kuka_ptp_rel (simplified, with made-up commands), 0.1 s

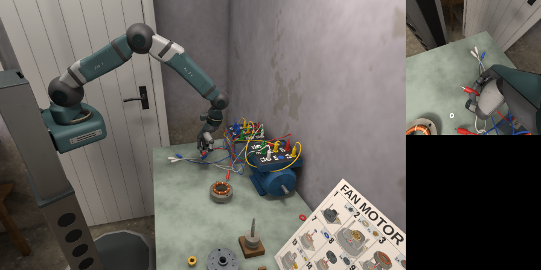R joints 37 54 83 58 -117, 438 -336 94, -28 -46 -84, 2 88 -48, 0, tips 17 37 105, 19 58 108, 7 45 63. Torso joints 754. Base. Camera -112 -967 657, 56 67 -49, 75 -66 -3

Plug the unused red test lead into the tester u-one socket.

PTP_REL {A1 -0.52, A2 -1.70, A3 1.84, A4 -3.80, A5 1.89}
